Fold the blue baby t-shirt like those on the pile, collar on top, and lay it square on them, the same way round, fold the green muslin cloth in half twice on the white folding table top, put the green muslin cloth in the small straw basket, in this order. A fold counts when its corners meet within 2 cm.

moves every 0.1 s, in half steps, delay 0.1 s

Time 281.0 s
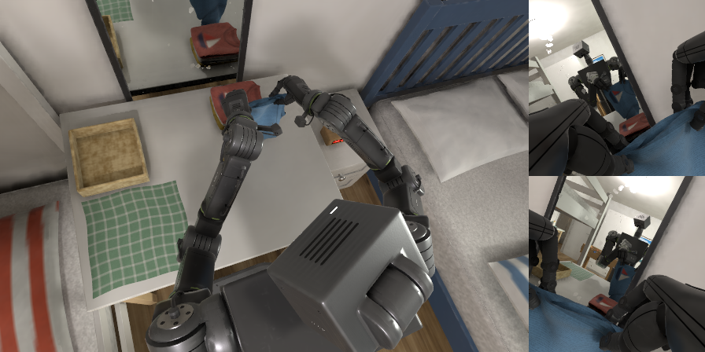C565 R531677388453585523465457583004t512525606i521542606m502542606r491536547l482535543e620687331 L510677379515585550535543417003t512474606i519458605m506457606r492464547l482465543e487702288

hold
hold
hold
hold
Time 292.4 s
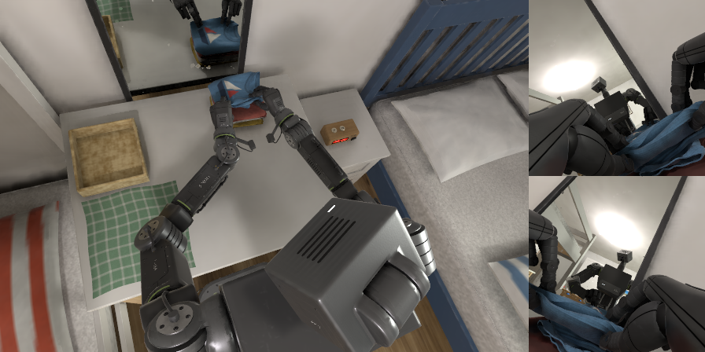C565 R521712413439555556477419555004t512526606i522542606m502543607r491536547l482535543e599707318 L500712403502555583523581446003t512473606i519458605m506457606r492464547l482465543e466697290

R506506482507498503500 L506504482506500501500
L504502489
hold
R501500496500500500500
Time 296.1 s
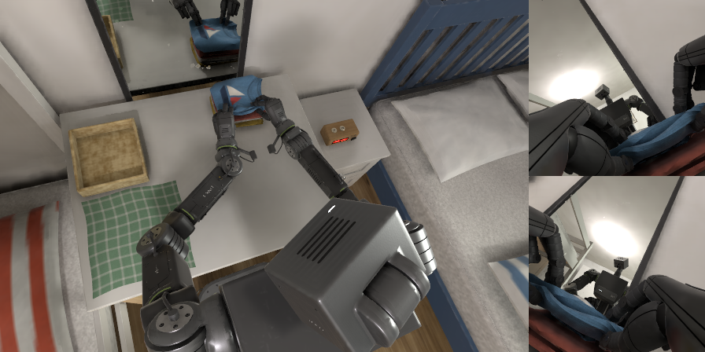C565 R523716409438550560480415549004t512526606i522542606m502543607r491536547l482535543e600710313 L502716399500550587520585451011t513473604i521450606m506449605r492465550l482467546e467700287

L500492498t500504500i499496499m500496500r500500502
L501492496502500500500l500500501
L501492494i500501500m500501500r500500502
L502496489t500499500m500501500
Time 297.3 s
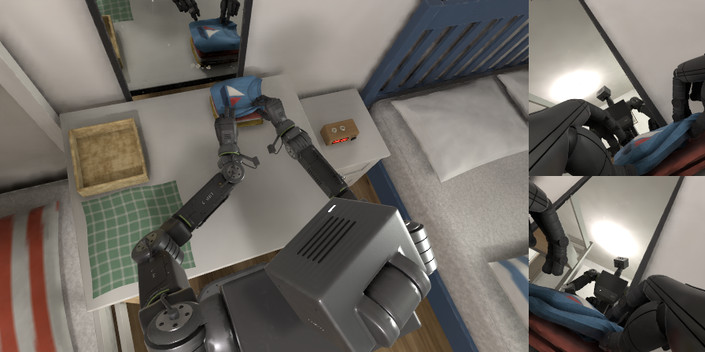C565 R523716409437550560480415549004t512526606i522542606m502543607r491536547l482535543e600710313 L504714393500550587520585451028t513481605i520440605m505440605r492466555l482468550e464702283

L505496466
L503494467
L499494469
L500494473
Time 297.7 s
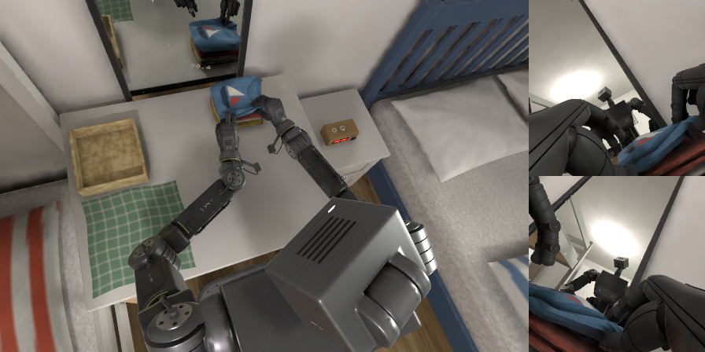C565 R523716409437550560480415549004t512526606i522542606m502543607r491536547l482535543e600710313 L504714387500550587520585451028t513481605i520440605m505440605r492466555l482468550e462704279

L499496480
L499496486
hold
hold
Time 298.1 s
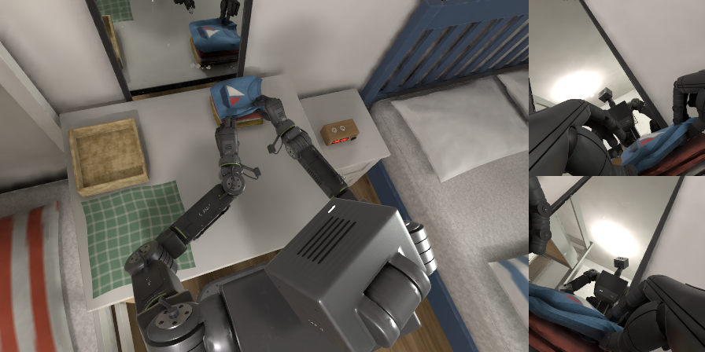C565 R523716409438550560480415549004t512526606i522542606m502543607r491536547l482535543e600710313 L504713384500550587520585451028t513481605i520440605m505440605r492466555l482468550e461705276

hold
R500496498
R500494498t501515495i497496498m503496496r500500501l500500501
R500492498t501503498i499507500m503506498r500498503l501499504
R500492498t500494499i500515501m502515499r500499505l501498506
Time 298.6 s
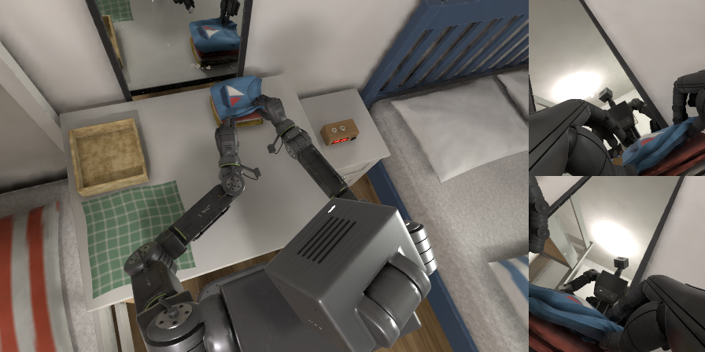C565 R523716409438550560480415549005t512527606i521544606m504545606r491536548l482535543e600710313 L504713384500550587520585451028t513481604i520440605m505440605r492466555l482468550e461705276

R500492498t500491499i499514499m501515499r500499504
R500492498t500490499i499513498m501512499l500499503
R500492498t500495500i499506499m500505500r500500502
R501492496t500499500i500502500m500501500l500500502
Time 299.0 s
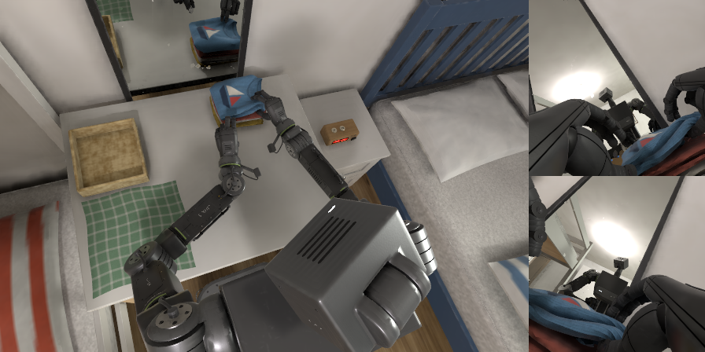C565 R523715409438550560480415549026t512520604i520558605m505559605r492535552l482533548e600710313 L504713384500550587520585451028t513481605i520440605m505440605r492466555l482468550e461705276

R503494493m500499500r500500502
R504496491m500499500
R505498487
R506498482r500499501
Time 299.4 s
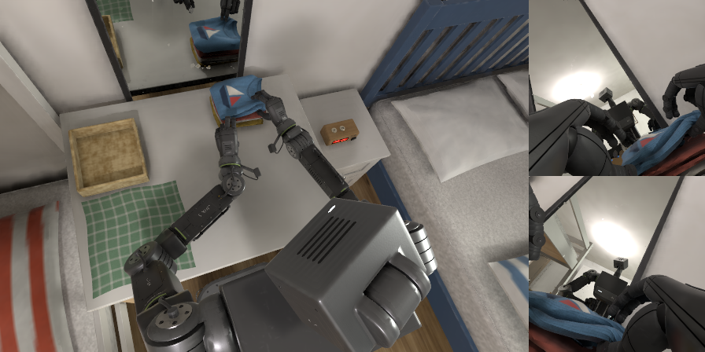C565 R523714408438550560480415549029t513519604i520560605m505560605r492535554l482533550e601710312 L504713384500550587520585451028t513481605i520440605m505440605r492466555l482468550e461705276

R509498475
R510498473
R512496471
R514496470
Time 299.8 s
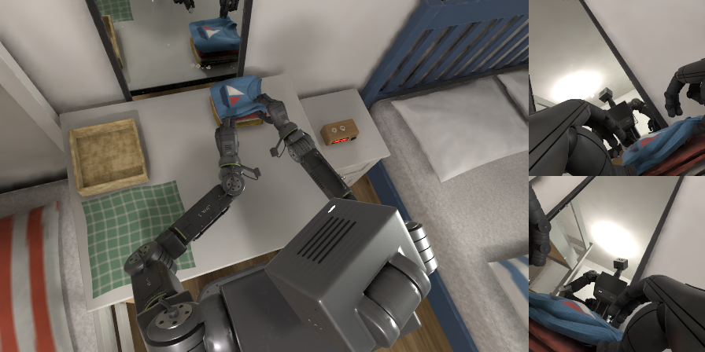C565 R525714404438550560479415549029t513519604i520560605m505560605r492534555l482533550e602711309 L504713384500550587520585451028t513481604i520440605m505440605r492466555l482468550e461705276

R516496470
R516496470
R516494472
R517494474
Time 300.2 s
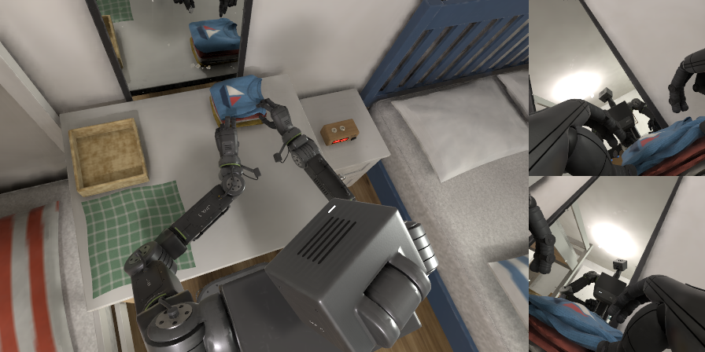C565 R528714400438550560479415549029t513519604i520560605m505560605r492534555l482533550e605712304 L504713384500550587520585451028t513481605i520440605m505440605r492466555l482468550e461705276

R517494478
R514494480
R513496485
R509496488
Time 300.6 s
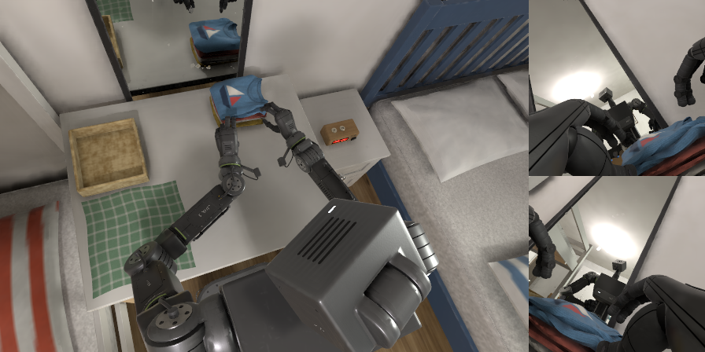C565 R530713396438550560479415549029t513519604i520560605m505560605r492534555l482533550e608712301 L504713384500550587520585451028t513481604i520440605m505440605r492466555l482468550e461705276

hold
hold
hold
hold
R502494498498498498500 L497494497496500499500
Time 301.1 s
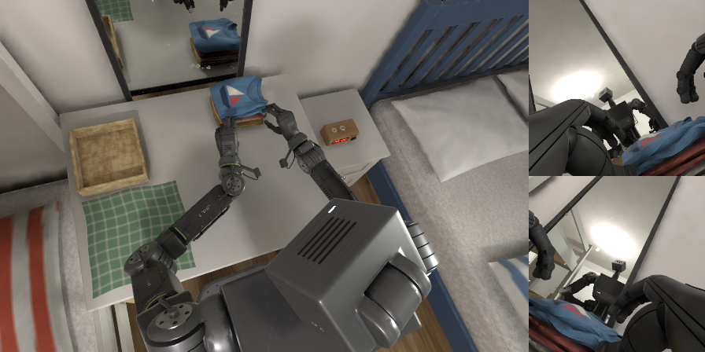C565 R531713395438550560480415549029t513519604i520560605m505560605r492534555l482533550e609712300 L504713384500550587520585451028t513481605i520440605m505440605r492466555l482468550e461705276

R502490500495498495500 L495490495491500498500
R506482501490498492500 L490482494485500497500
R507476505485500489500 L487476495481502496500
R512470506480498486500 L483470496474502496500e468476511
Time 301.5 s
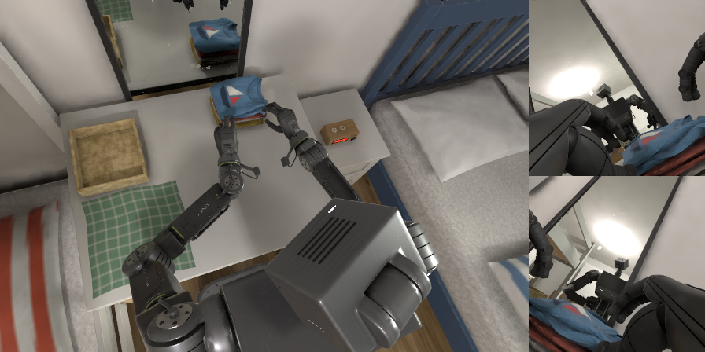C565 R532712396438554557477418552029t513519604i520560605m505560605r492534555l482533550e611712301 L504711383501554584521582447028t513481604i520440605m505440605r492466555l482468550e459704276

R512468508477498481500 L481468496470504496500e461468517
R514470507474496477500 L483472498467506497500e460462523
R514478509476496475500 L484478502465508500500
R513484513478494474500 L485486505466510504500
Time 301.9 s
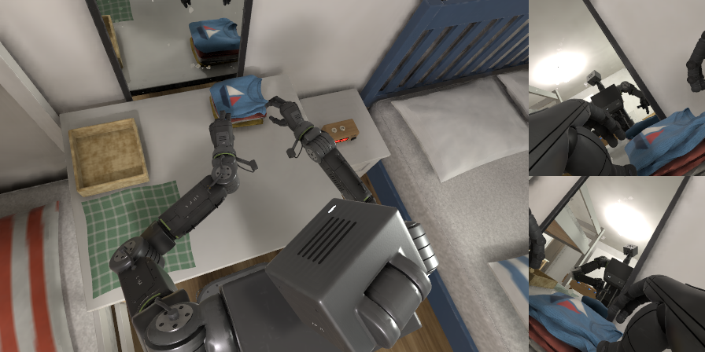C565 R534707397445568549467429562029t513519604i520560605m505560605r492534555l482533550e615708306 L501707383504568573522571433028t513481604i520440605m505440605r492466555l482468550e454700278

R511490520481492471500 L484492512466512506500
R508494527483488471500 L484496520467514509500
R505496532487488470500 L484496528470516511500
R502498536489486472500 L481498533473518514500
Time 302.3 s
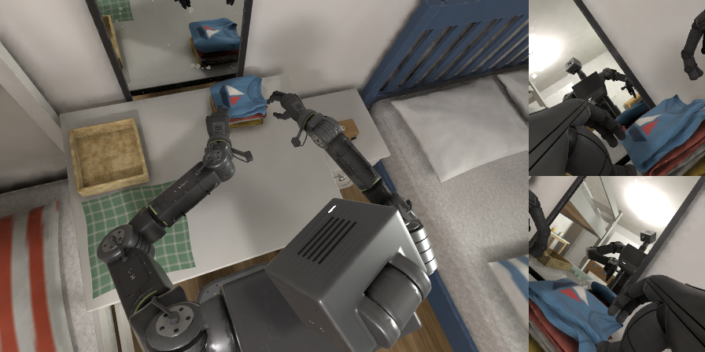C565 R536707400454581538454442567029t513519604i520560605m505560605r492534555l482533550e619700316 L498707385506581559514557419028t513481604i520440605m505440605r492466555l482468550e448692283

R498498537491486471500 L481498535474520514500
R498498535494486475500 L483500533479518515500
R497498531495488479500 L486498530482516512500
R499500525498490482500 L489500523486512511500
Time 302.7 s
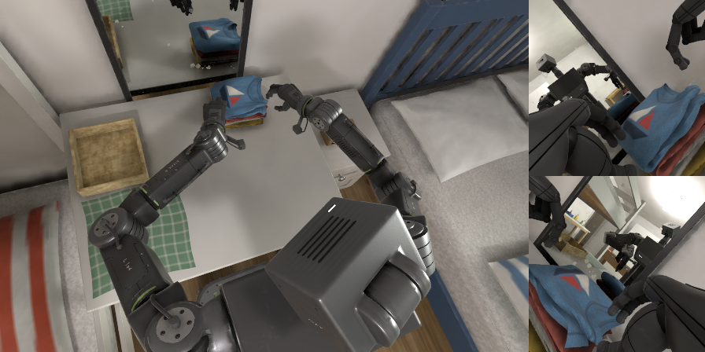C565 R536707406464588531441453566029t513519604i520560605m505560605r492534555l482533550e620691327 L496707390505588547502547412028t513481604i520440605m505440605r492466555l482468550e446683290

R498500517499492488500 L492498518492510508500
R498498509 L494498510495506505500
R498498502499498496500
hold
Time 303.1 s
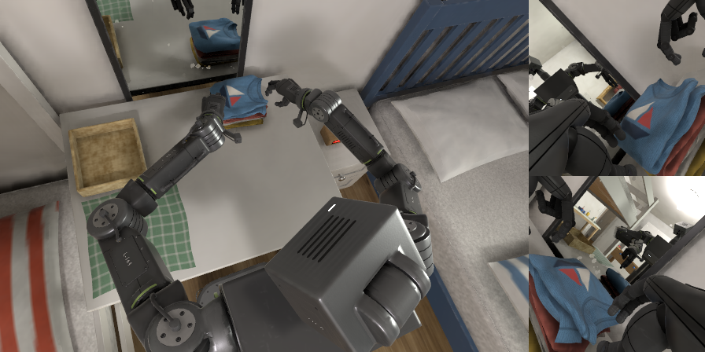C565 R536707410470591529434458563029t513519604i520560605m505560605r492534555l482533550e618688331 L494708394502591541494541409028t513481604i520440605m505440605r492466555l482468550e446678294

hold
hold
hold
Lt513495500i501490501m500496502r500500501
Lt533480494i502474499m500479503r500502512l500500504
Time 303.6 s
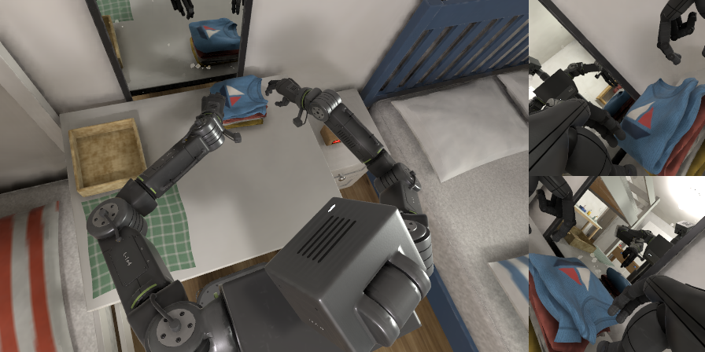C565 R536707410471591528434459563029t513519604i520560605m505560605r492534555l482533550e618687332 L494707394502591541494541409028t513481604i520440605m505440605r492466555l482468550e446678294

Lt543462481i502455488m499458499r497481539l497493525
Lt532450468i502452478m498447488r493438541l490465537
Lt504448462i500470483m498457483r494412512l482436521
Lt493466473i500486489m499476485l485440501
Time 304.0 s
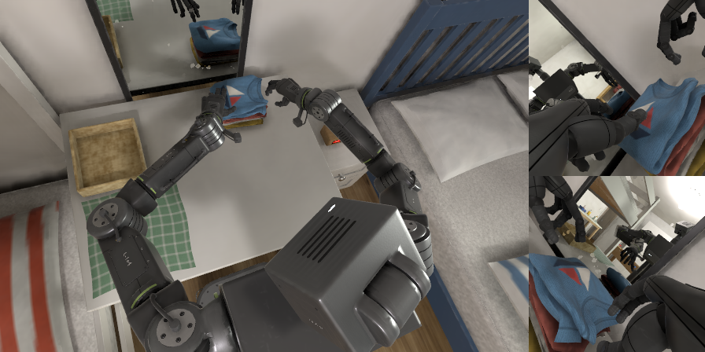C565 R536707410471591528434459563029t513519604i520560605m505560605r492534555l482533550e618687332 L494707394502591541494541409037t558448589i522398597m505401606r489450594l480461575e446678294

Lt487482486i500493493m500490492l493462486
Lt493494497i500494494m500492492r500491492l500488492
Lt495497499l501494494
Rt513504500i500509501m500504501r500500501 Lr500499499l501496496
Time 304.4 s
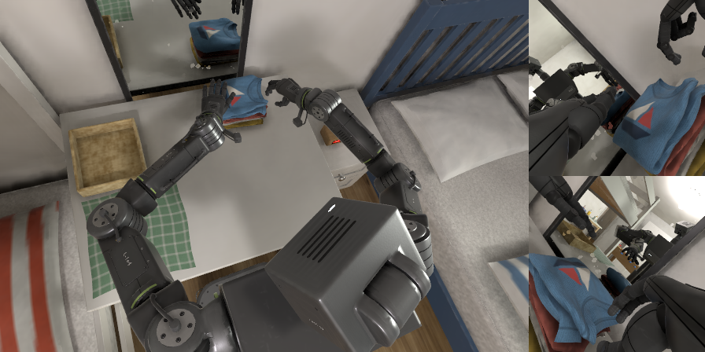C565 R536707410471591528434459563029t513519604i520560605m505560605r492534555l482533550e618687332 L494707394502591541494541409023t549414562i522381583m504375590r485379583l465401575e446678294

Rt534522494i501528498m500519503r500500514l500499503
Rt543539481i502548486m500547497r497522541l497506524
Rt531551467i502547479m499559483r494566539l489535537
Rt503552462i501530482m498545481r494583515l482564521
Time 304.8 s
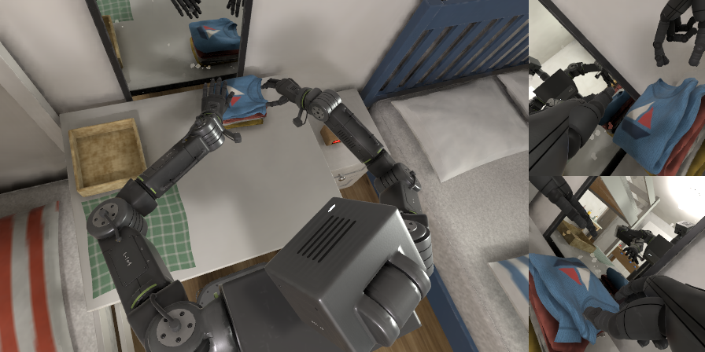C565 R536707410471591528434459563038t552544595i522596600m505592608r490540585l484534565e618687332 L494707394502591541494541409024t546412562i522379581m504371586r485378582l466397571e446678294

Rt489535473m498524483r497565490l486564498
Rt489517488i500506494l496537487
Rt493504499i500505495m500504495r500508493
R498498498t497501500r499506494l501505495
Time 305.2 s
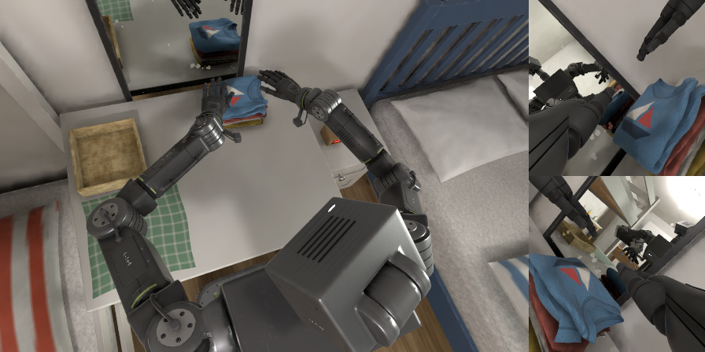C565 R536707410471591528434459563024t549586563i522618584m503627588r486617587l466599576e618687332 L494707394502591541494541409024t546412562i522379581m504371586r485378582l466397571e446678294

R494498501t498501500l500504496 L501500504
R489500507r500503497 L501500512
R480502513 L501504524e515488519
R474506520i500500499 L501506533
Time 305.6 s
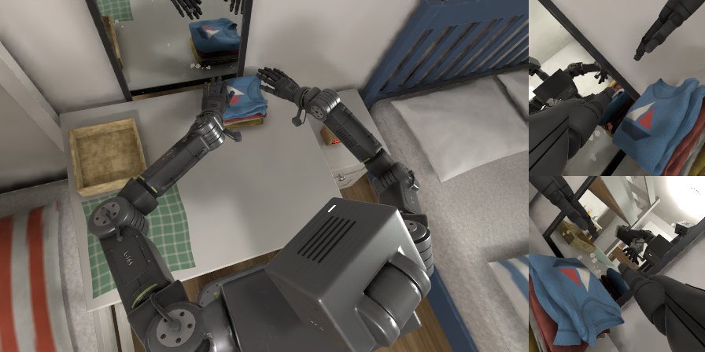C565 R535708411471591528434459563025t547587563i522621581m504628586r485622582l466603572e617687332 L494708395503591540494541409024t546412562i522379581m504371586r485378582l466397571e446678294

R467512528 L501512543
R464520533i500499500 L500518547
R465526535i500500501 L500528547
R467532534 L501534541502502500500
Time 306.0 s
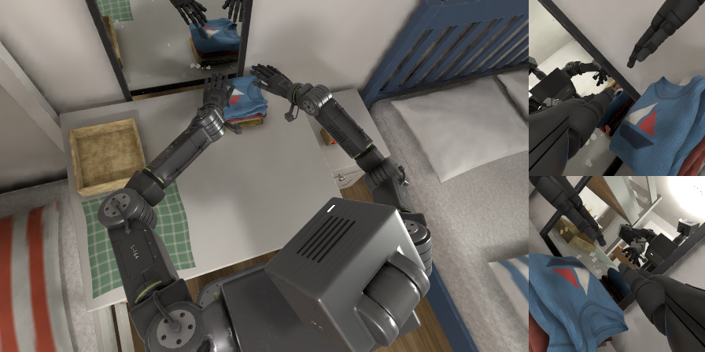C565 R530710416471591528434460563024t547587563i522620581m504628586r485622582l466603572e611688335 L494710403503592540494540409024t546412562i522379581m504371586r485378582l466397571e451676299

R476536528 L501538531
R482536520i500500499 L501536520
R488530511i500500499 L498530511
R493524506 L499524504
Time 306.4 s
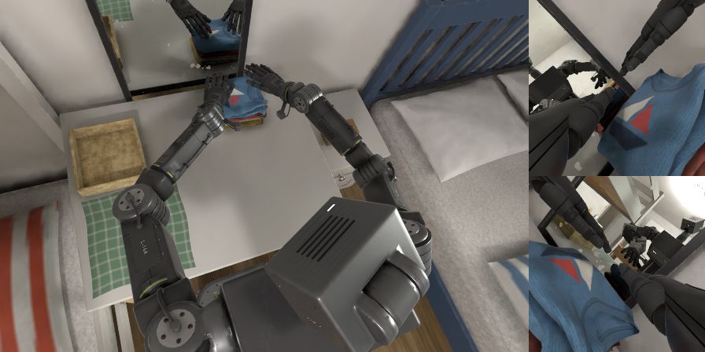C565 R526717421471591528434459563024t547587563i522620582m504628586r485622582l466603572e603688338 L494717408503591540493541409024t546412562i522379581m504371586r485378582l466397571e457677302

Ri500499500
R498506500i500499500
L500500498
Ri500503496
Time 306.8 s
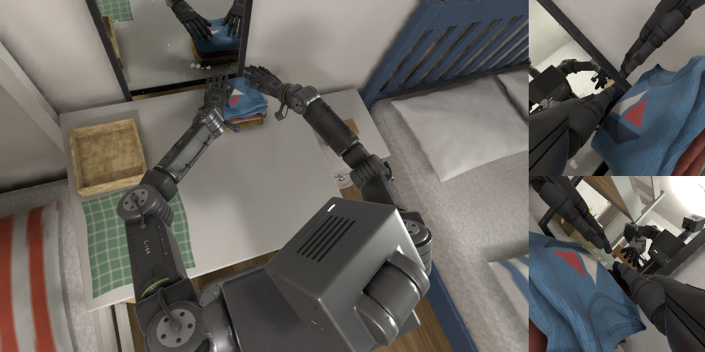C565 R525719422471591528434459563023t547587563i522617586m504628586r485622582l466603572e601689338 L494719409503591541493541409024t546412562i522379581m504371586r485378582l466397571e459678302

hold
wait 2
R501500496500502502500 L499502496500498500500
R501504494 L499504496
R503510493 L499508496
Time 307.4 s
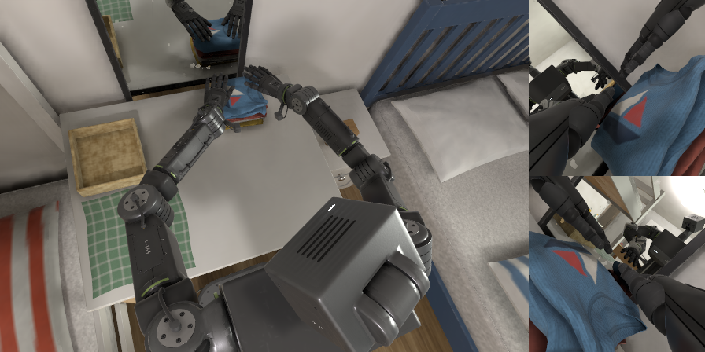C565 R525719422471591528434459563023t547587563i522618585m504628586r485622582l466603572e601689338 L494719409503591541493541409024t546412562i522379581m504371586r485378582l466397571e459678302

R502512491500500500500 L499510496
R501512494 L499512496
R501512494 L501512496
R501512494 L501512496
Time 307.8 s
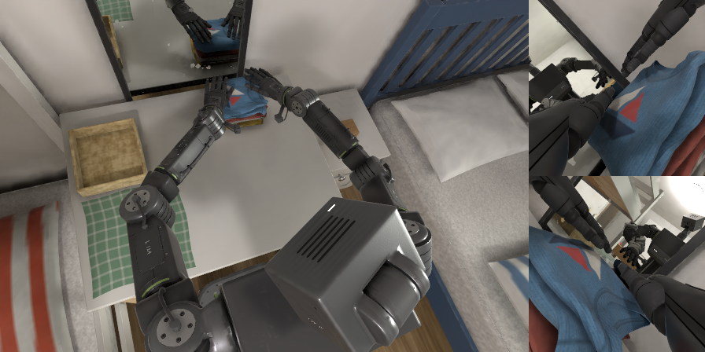C565 R526721421470591529435459564023t547587563i522618585m504628586r485622582l466603572e601690337 L494721409503591541494541409024t546412562i522379581m504371586r485378582l466397571e460679302

R501512494 L501514494
R501512494 L501514494
R501512494 L499514496
R501512494 L499512496
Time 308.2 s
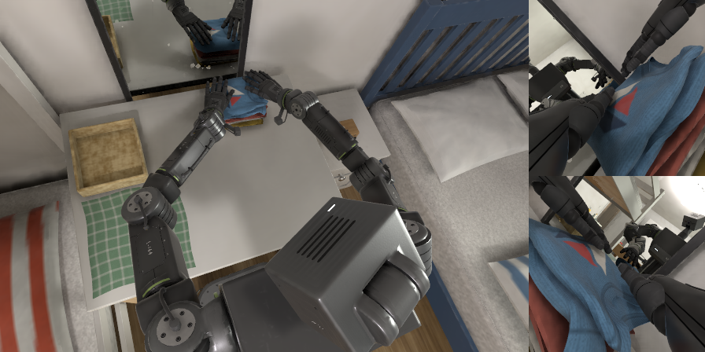C565 R526724421470591528435459564023t547587563i522618585m504628586r485622582l466603572e601691336 L494724408503591541494541409024t546412562i522379581m504371586r485378582l466397571e461680301

R499514496 L499512496
R499514496 L501512496
R499514496 L499512496
R499512496 L500514498
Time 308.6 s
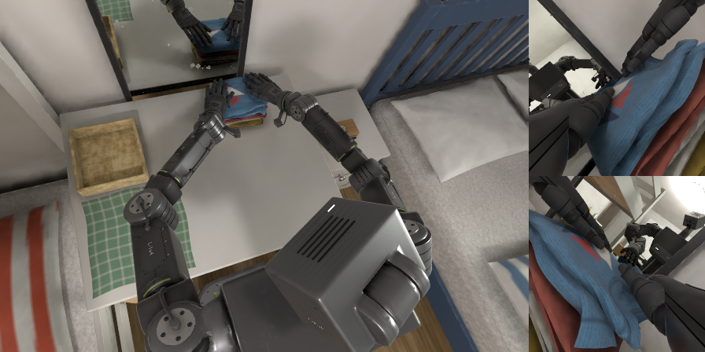C565 R526726420470591528435459564023t547587563i522618585m504628586r485622582l466603572e601691336 L495726408503591541494541409024t546412562i522379581m504371586r485378582l466397571e462681301

R499512496 L499514496
R499512496 L499514496
R500512498 L499512496
R500512498 L500512498
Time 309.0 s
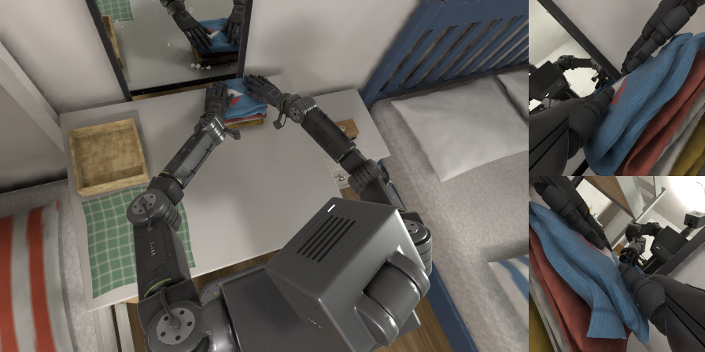C565 R526729420470591528435459564023t547587563i522618585m504628586r485622582l466603572e601692335 L495729408503591541494541409025t546412562i522379581m504371586r485378582l466397571e463682301

R500512498 L500514498
R500514498i501503496 L500514498i500501501
R500514498 L499514496t501501501
R500512498i500500499 L499514496
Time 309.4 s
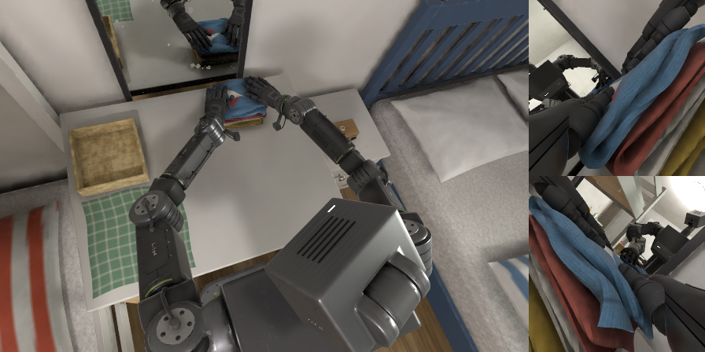C565 R526731420470591529435459563024t547587563i522618584m504628586r485622582l466603572e600692335 L495731408503591541494541409025t546412562i522378580m504371585r485378582l466397571e464683301

R499510496i500500498 L499514496i500502503
Ri500501498 Li500503503m500501501
R500498500i501501497 L500498498500500500500t501501502i500504504
R498498500i501501497 L498498498498500500500m500501502
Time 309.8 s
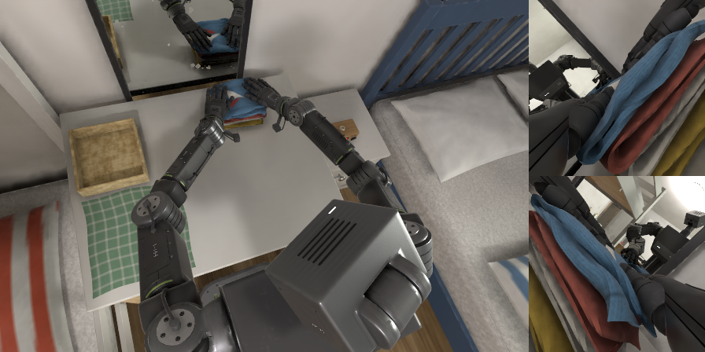C565 R526732420470591529435458563024t547588562i522620582m504629585r485622582l466603572e600693335 L495732408503591542494542409026t546412561i522377579m504370585r485378582l466397571e465684301

Ri501501496 Li501504505
Lt502502502
Rt499500500i501502494 Lt501501502i500504504
Ri501501496
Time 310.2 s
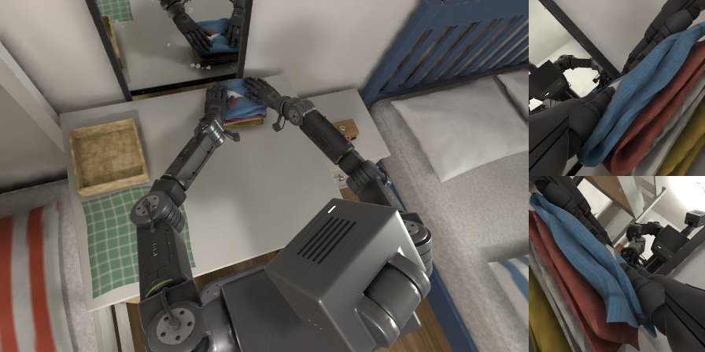C565 R526732420470591529435458563025t547587562i523621580m504629585r485622582l466603572e600693335 L495731408503591542494542409025t547413562i523379581m504370585r485378582l466397571e464684301

Ri500502498 L500504498t500501501m500501501
Ri499499504
R500498498t500500501i499498505 Li500503504m500501500
hold
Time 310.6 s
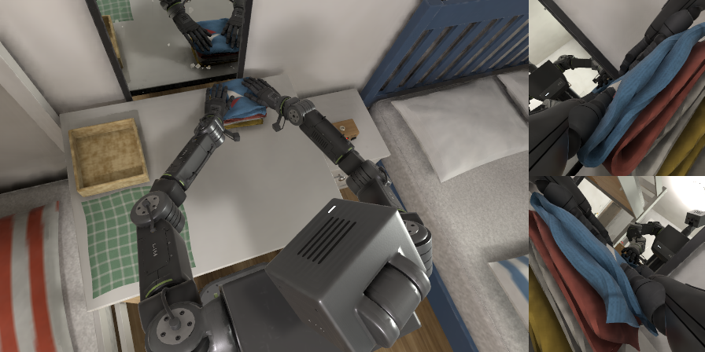C565 R526732420470591529435459563026t546588562i523623576m504629585r485622582l466603572e600693335 L495731408503591542494542409025t547413563i523380581m504371586r485378582l466397571e465684301

Ri500498503 Lt500500501
R500500498
Rt501499501
hold
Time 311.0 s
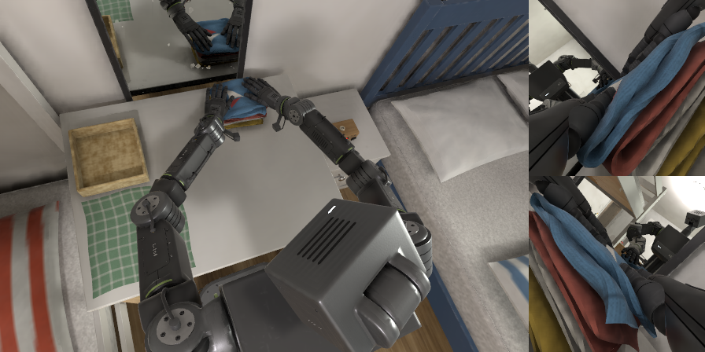C565 R526732420470591529435459563025t546588562i523621581m504629585r485622582l466603572e600693335 L495731408503591542494542409025t547413563i523380581m504372586r485378582l466397571e465684301

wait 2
R500502498i499499501 L499504496496500501500i499503503
R500504498i499499502
hold
Rt500499500
R500504498i500499500
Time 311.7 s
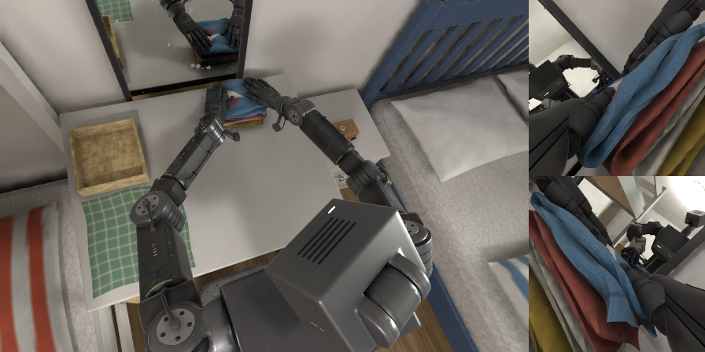C565 R526732420470591529435459563025t547587563i522621581m504629585r485622582l466603572e600693335 L495731408503591541494541409025t547413563i522380581m504372585r485378582l466397571e465683301

hold
Rt501500500i500500499m500500501 L497506497i500503504
R500504498t500500501i500500499r500499500
hold
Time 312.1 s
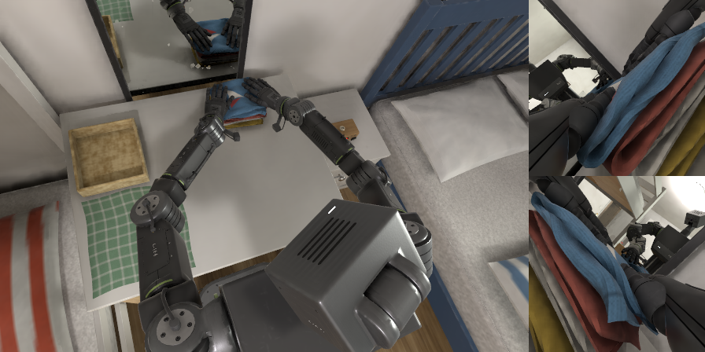C565 R526732420470591529435458563025t546587562i522620582m504629585r485622582l466603572e600693335 L495731408503591541494541409025t547413563i522379581m504372585r485378582l466397571e465683301

R500506498i500500499 Lm500499500
Ri500500498r499499501
Ri500500498 L500504498t499500500
Ri500500498
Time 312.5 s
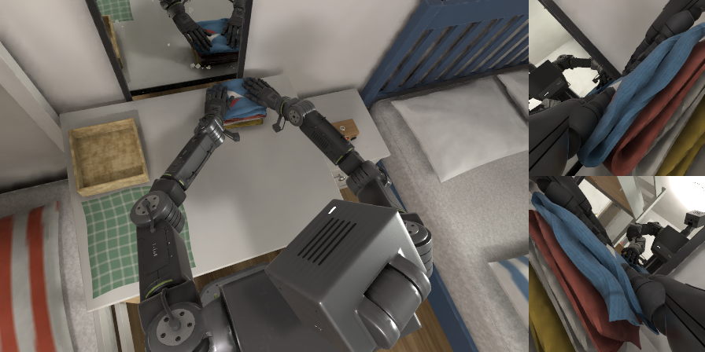C565 R526732420470591529435458563025t546587562i522620582m504629585r485622581l466603572e600693335 L495731408503591541494541409026t547413563i522379581m504370585r485378582l466397571e465683301

Ri500501497r500500501 Lm500501501
Rt501499501i500502495 Lt500501501
Ri500503494m500499501 Li500504504m500501500
Ri501503493r500499501
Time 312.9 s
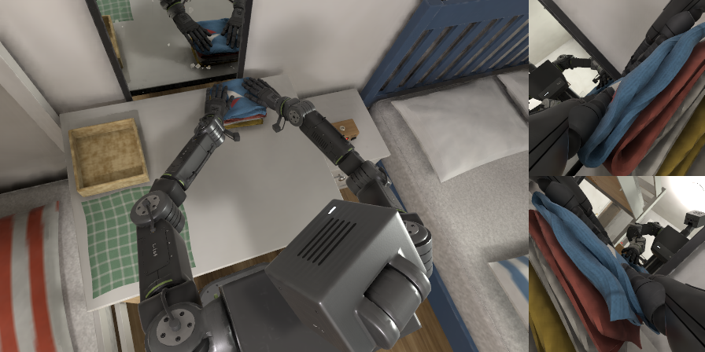C565 R526732420470591529435458563025t546587562i522621581m504629585r485622581l466603572e599693335 L495731408503591541494541409025t546412562i522379581m504371585r485378582l466397571e465683301

R500498498i501503493 L498500498
R500490498m500498501 L497494497
R500480498i500499502 L497482497t500500501
R500468498t501499501i500497506 L499470496t500500501
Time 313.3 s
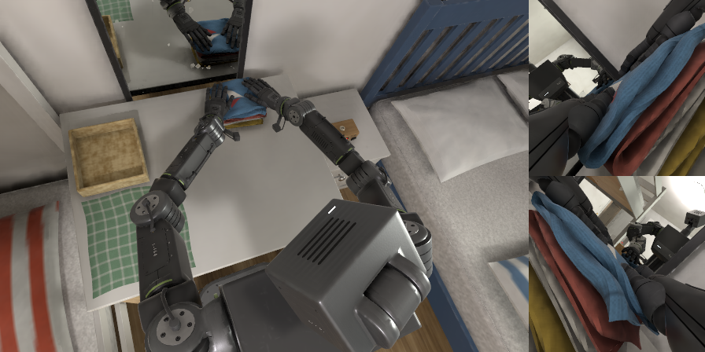C565 R526732420470591529435458564027t546587562i523624575m504629585r485622582l466603572e600693335 L495731408504591541494541409025t546413562i522380582m504371585r485378582l466397571e464683301

R498454498 L500456498
R500442498m500501499 L502442498i500501501
R499434494t500501500i500498503 L499436494t500500499i500498498
R497432488 L497434488i500497497
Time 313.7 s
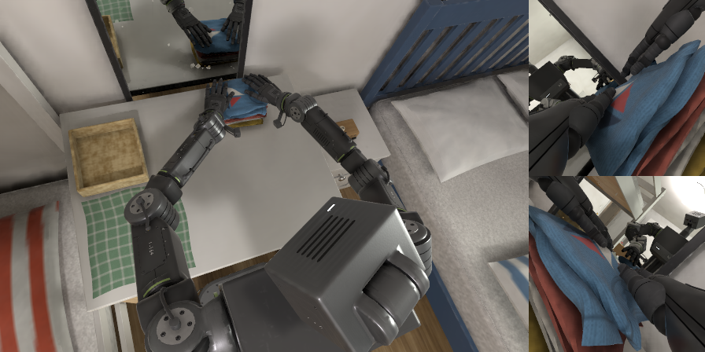C565 R526726420470591529435459564026t547586563i523622579m504627586r485621582l466603572e601692336 L495725408503591540494540409023t547413563i522383585m504371585r485378582l466397571e461681301

R496436480m500500501 L491436479
R494440475 L488440472
R493446471m500501500 L484446467
R493456471 L486454466e460484486
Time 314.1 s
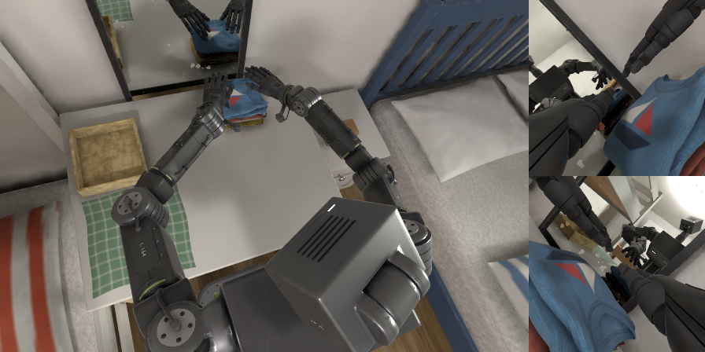C565 R526715418470591529435459564025t547587563i523620581m504628586r485621582l466603572e604690336 L494714406503592540494540409025t547413562i523380582m504371585r485378582l466397571e455678300

R494466473 L487466470e466486487
R495476479m500499500 L490476476e475488491
R496484484 L492486483
hold
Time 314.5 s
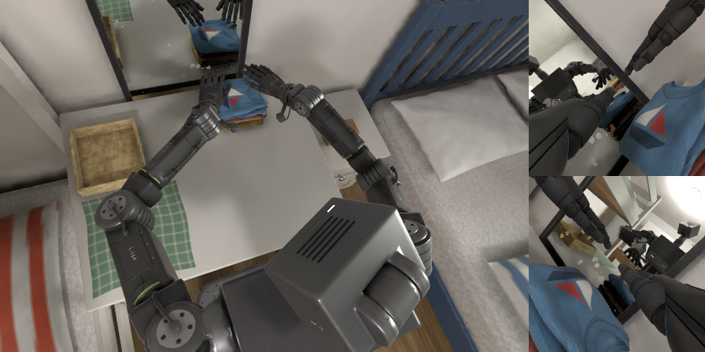C565 R525709414470591529435459564025t547587563i523620582m504629586r485621582l466603572e606690335 L491708401503591540494540409025t547413562i523380582m504371585r485378582l466397571e449676297

hold
hold
hold
B496499500
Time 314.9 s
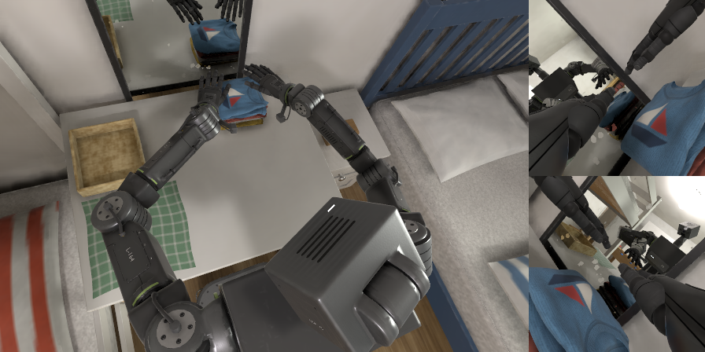C565 R524708413470591529435459564025t547587563i523620582m504628585r485621582l466603572e606690335 L491707400503592540494540409025t547413562i523380582m504371585r485378582l466397571e448676297

B485497500
L503496495 B471494499
B457491499
R506490488 B447488498
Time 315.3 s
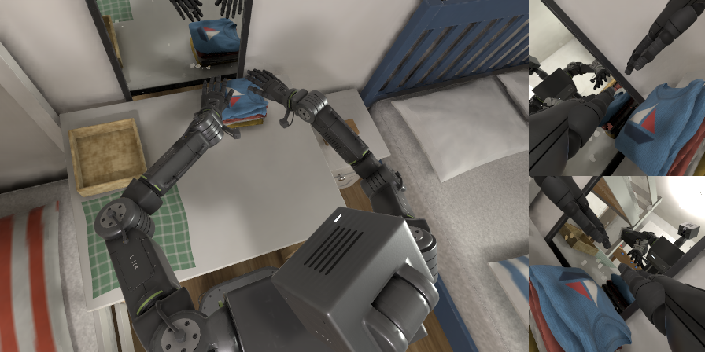C565 R527709409471591528435459564025t547587563i523620582m504628585r485621582l466603572e610690330 L494708396503592540494540408025t547413562i523380582m504371585r485378582l466397571e451676292

B441487498
B440487498
B442487499
B449489499
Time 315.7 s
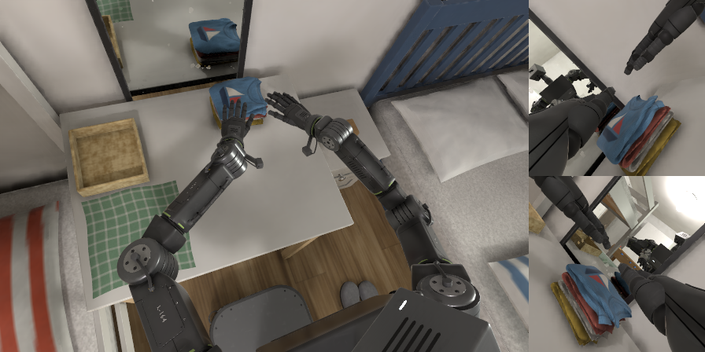C565 R544708385470591529435459564025t547587563i523620582m504628585r485621582l466603572e623690310 L511707373503592540493540409025t547413562i523380582m504371585r485378582l466397571e464676273

B460491499
L496500501 B474494499
B489497500
hold
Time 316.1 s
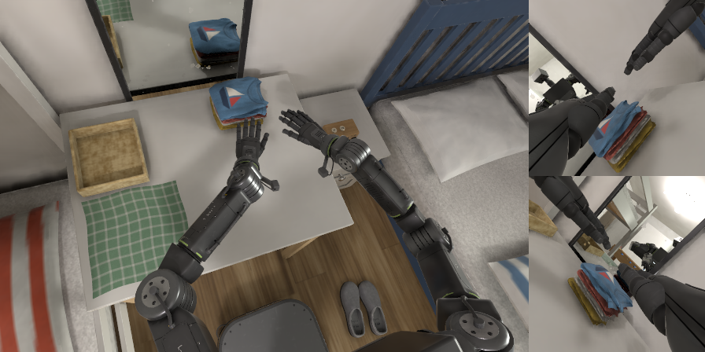C565 R553707372470591529435459564025t547587563i523620582m504628585r485621582l466603572e633690295 L520706360503591540493540409025t547413562i523380582m504371585r485378582l466397571e475676259

hold
hold
hold
hold
